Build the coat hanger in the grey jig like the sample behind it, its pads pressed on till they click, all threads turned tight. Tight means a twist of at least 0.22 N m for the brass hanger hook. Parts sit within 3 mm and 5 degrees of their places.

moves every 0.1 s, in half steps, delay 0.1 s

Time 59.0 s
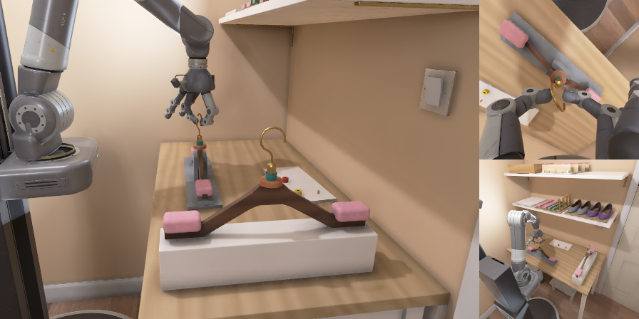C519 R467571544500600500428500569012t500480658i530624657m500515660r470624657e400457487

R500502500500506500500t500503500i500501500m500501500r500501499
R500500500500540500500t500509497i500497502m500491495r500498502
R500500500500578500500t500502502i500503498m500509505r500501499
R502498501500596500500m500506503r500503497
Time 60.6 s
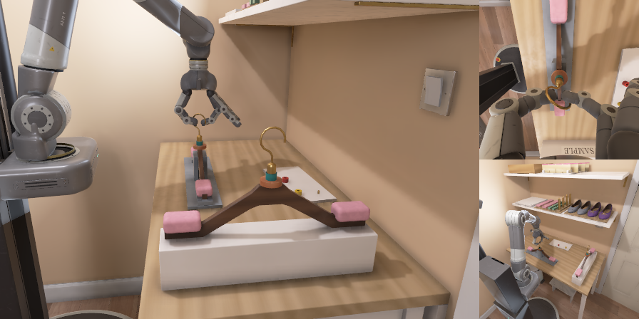C519 R468571544500600500600500492008t500483658i530624658m500515660r470622659e398457490

R499500498500598500500
R501500498500598500500
R501500498500580500500
R501500498500542500500
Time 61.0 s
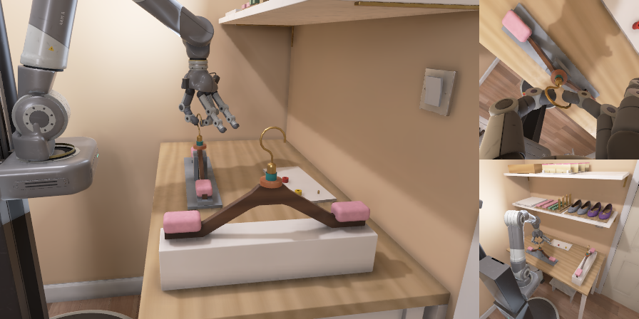C519 R467571544500600500569500428009t500483658i530624658m500515660r470622659e397457491

hold
Rm500500501
hold
R500500500500494500500t500492500m500509500
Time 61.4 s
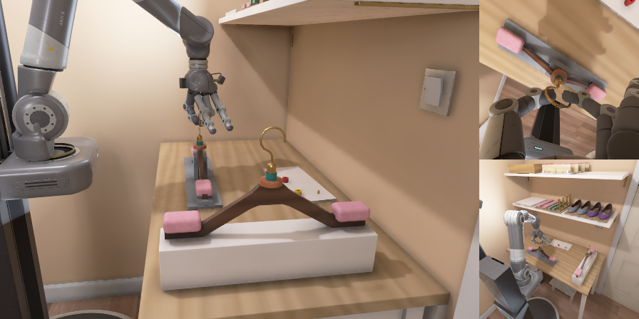C519 R468571544500600500562500421009t500482658i530624658m500515661r470622659e397457491

R500500500500480500500t500481500m500520500
R500500500500470500500t500471504m500532506
R498496499500464500500t500464514m500540517
R500488500500470500500t500469517m500529516
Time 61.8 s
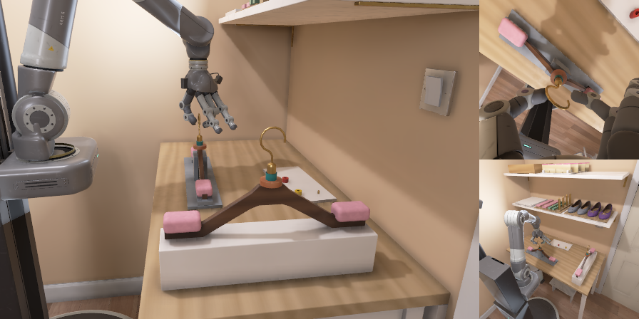C519 R467571544500600500577500436062t500459663i530624658m500544668r470622659e397457491

R500474500500486500500t500483513m500513510
R500456500t500495506m500500503
R500436500t500502502
R500426500500500500500
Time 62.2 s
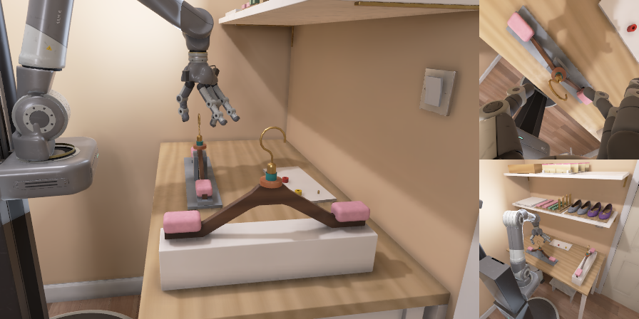C519 R468561544500600500581500441093t500440676i530624658m500557678r470622659e393456489

R501428498t500502499m500499500
R501440498t500501500
R500454500
R500470500
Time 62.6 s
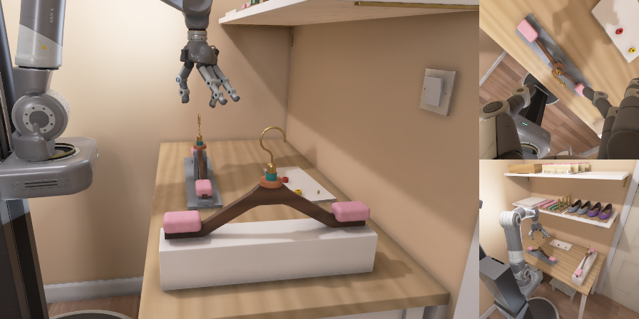C519 R467549543500600500581500442090t500442676i530624658m500556678r470622659e390455488

R500488500
hold
hold
hold
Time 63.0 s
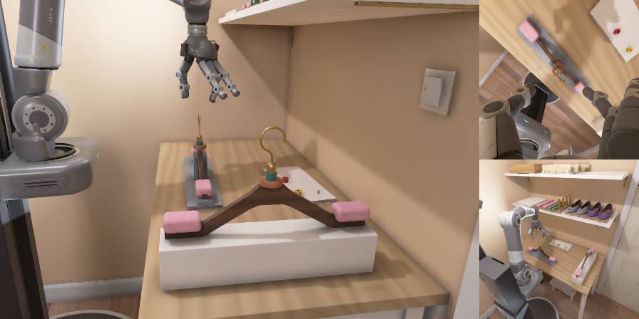C519 R467546543500600500581500442090t500443676i530624658m500556678r470622659e389455487

hold
hold
hold
hold
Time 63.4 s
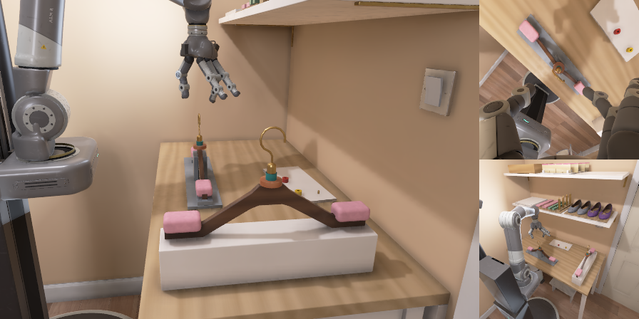C519 R467546543500600500581500442090t500443676i530624658m500556678r470622659e389455488

hold
hold
hold
hold
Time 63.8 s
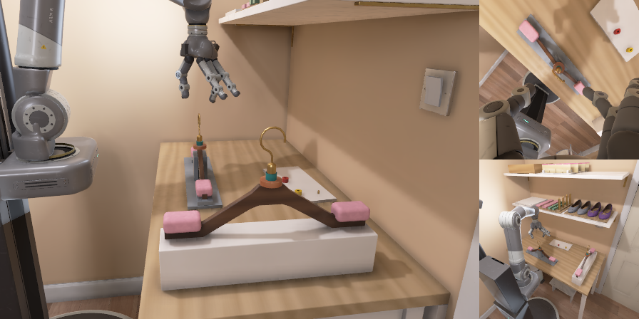C519 R467546543500600500581500442090t500443676i530624658m500556678r470622659e389455488

done
